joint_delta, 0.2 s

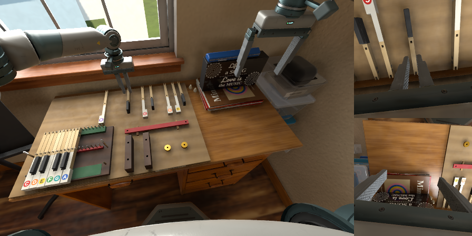R joints 109 55 -88 112 -73 102 -121, 527 -310 281, 0 0 -100, 0 100 0, 128. L joints 94 28 -106 75 -83 77 -128, 720 201 62, 0 0 -100, -10 99 0, 19. Torso joints 648. Base. Camera 131 -7 575, 60 -5 -80, -8 -100 0

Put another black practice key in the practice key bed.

L498501499502496496502500 B500500500
